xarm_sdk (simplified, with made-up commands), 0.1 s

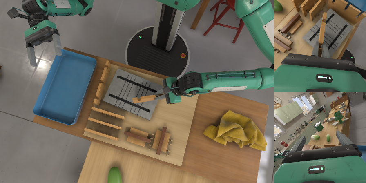R 605 -247 405, 76 65 -7, 58 -72 -38, 110. L 498 167 141, 37 -52 -77, -82 -57 -1, 12. Camera 700 180 1051, -19 -11 -97, -45 90 -2
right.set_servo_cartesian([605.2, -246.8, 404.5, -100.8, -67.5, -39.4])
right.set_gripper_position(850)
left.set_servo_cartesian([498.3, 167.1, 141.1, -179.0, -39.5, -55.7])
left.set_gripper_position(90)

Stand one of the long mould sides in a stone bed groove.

right.set_servo_cartesian([604.9, -246.7, 404.9, -100.6, -67.5, -39.5])
left.set_servo_cartesian([492.9, 150.8, 141.3, -179.1, -39.0, -61.1])
left.set_gripper_position(3)
